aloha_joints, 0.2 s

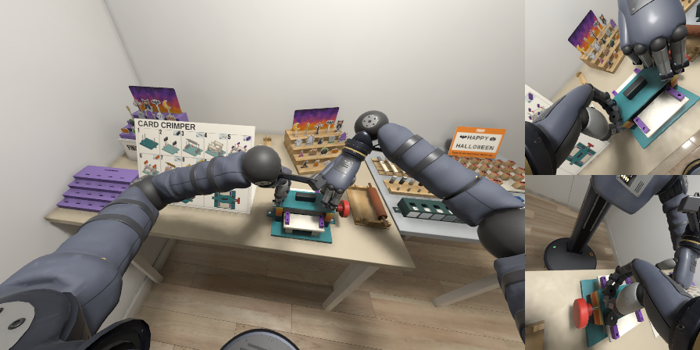R joints 80 26 -70 77 116 -106 -91, 494 -96 127, 0 1 -100, -85 53 1, 17, tips 16 31 124, 24 63 125, 6 62 124, -11 43 56, -22 42 51. L joints 66 28 -62 124 43 -104 69, 477 52 126, 1 -2 -100, -99 12 -1, 19, tips 15 -29 124, 24 -62 126, 6 -64 125, -10 -42 58, -22 -41 52. Torso joints 653. Base. Camera 131 21 521, 72 18 -67, 25 -97 0
[1.161, 0.494, -1.076, 2.169, 0.749, -1.813, 1.203, 0.20, 0.015, -0.029, 0.124, 0.024, -0.062, 0.126, 0.006, -0.064, 0.125, -0.010, -0.042, 0.058, -0.022, -0.041, 0.052, 1.399, 0.453, -1.227, 1.336, 2.026, -1.848, -1.585, 0.18, 0.016, 0.031, 0.124, 0.024, 0.063, 0.125, 0.006, 0.062, 0.124, -0.011, 0.043, 0.056, -0.022, 0.042, 0.051, 0.653, 0.000, 0.000, 0.000]

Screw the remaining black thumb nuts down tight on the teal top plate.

[1.153, 0.496, -1.081, 2.173, 0.741, -1.808, 1.206, 0.05, 0.015, -0.032, 0.124, 0.024, -0.059, 0.125, 0.006, -0.063, 0.125, -0.010, -0.042, 0.060, -0.021, -0.040, 0.054, 1.389, 0.457, -1.227, 1.341, 2.023, -1.842, -1.591, 0.03, 0.017, 0.044, 0.120, 0.023, 0.057, 0.123, 0.006, 0.056, 0.122, -0.011, 0.044, 0.055, -0.022, 0.041, 0.052, 0.653, 0.000, 0.000, 0.000]
